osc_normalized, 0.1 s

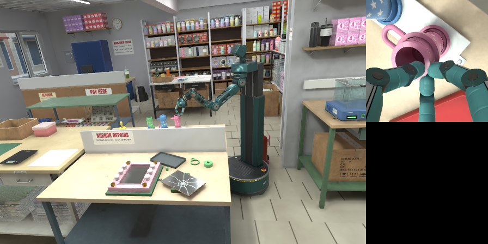R 669 -207 152, 23 -20 -95, -71 63 -31, 4, tips 0 -12 153, 8 5 152, -8 5 152. Base. Camera 1800 1480 827, -53 -77 -35, -80 59 -9

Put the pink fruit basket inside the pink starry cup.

[0.000, 0.000, 0.000, 0.000, 0.000, 0.000, 0.94, 0.000, -0.019, 0.000, 0.006, 0.006, 0.000, -0.006, 0.006, 0.000, 0.000, 0.000, 0.000]
